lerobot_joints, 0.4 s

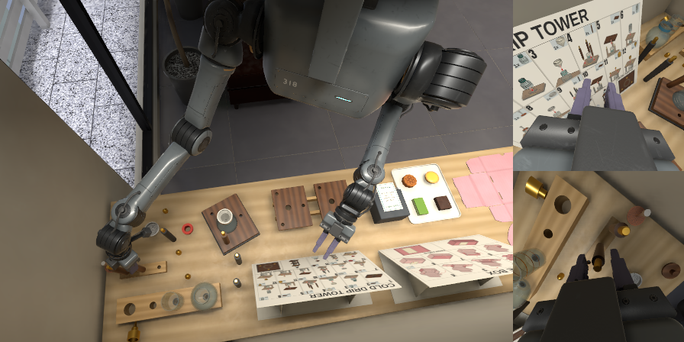R joints 28 11 11 55 -12 -70 13, 619 -408 153, 24 -7 -97, -25 -97 0, 40. L joints -41 -3 -4 124 -8 -30 -10, 358 166 227, 79 -18 -59, -26 -96 -5, 26. Torso joints 617. Base. Camera 586 33 1164, -40 -15 -90, -37 93 0
{"right_j1.pos": 27.8, "right_j2.pos": 10.9, "right_j3.pos": 10.7, "right_j4.pos": 55.3, "right_j5.pos": -12.3, "right_j6.pos": -69.5, "right_j7.pos": 12.8, "right_grip.pos": 42, "left_j1.pos": -41.1, "left_j2.pos": -3.0, "left_j3.pos": -3.6, "left_j4.pos": 123.9, "left_j5.pos": -8.3, "left_j6.pos": -30.0, "left_j7.pos": -10.3, "left_grip.pos": 28, "t1.pos": 617.0, "forward.pos": 0.0, "left.pos": 0.0, "turn_left.pos": 0.0}

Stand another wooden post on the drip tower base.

{"right_j1.pos": 29.9, "right_j2.pos": 11.5, "right_j3.pos": 8.6, "right_j4.pos": 45.6, "right_j5.pos": -10.3, "right_j6.pos": -61.7, "right_j7.pos": 11.9, "right_grip.pos": 42, "left_j1.pos": -41.1, "left_j2.pos": -2.9, "left_j3.pos": -3.6, "left_j4.pos": 123.9, "left_j5.pos": -8.3, "left_j6.pos": -30.0, "left_j7.pos": -10.3, "left_grip.pos": 28, "t1.pos": 617.0, "forward.pos": 0.0, "left.pos": -0.1, "turn_left.pos": 0.0}
